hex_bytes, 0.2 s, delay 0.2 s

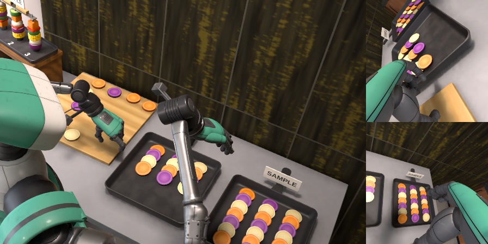R 138 882 830, 0 100 0, 85 0 53, 96, tips 15 -12 123, 21 106 124, 4 106 125, -13 107 122, -28 104 102. L -117 1213 1146, 8 99 12, -88 1 47, 40, tips 16 -9 118, 15 -85 119, 6 -43 74, -10 -41 66, -22 -39 60. Base. Camera 1278, 7 68 73, 99 -10 0

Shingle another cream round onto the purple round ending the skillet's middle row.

80080080080080080000080080080080080080080080080080080080080080080083DA2B7FC81F86D8C793E800800800800800800800800800800800800800800800800800800
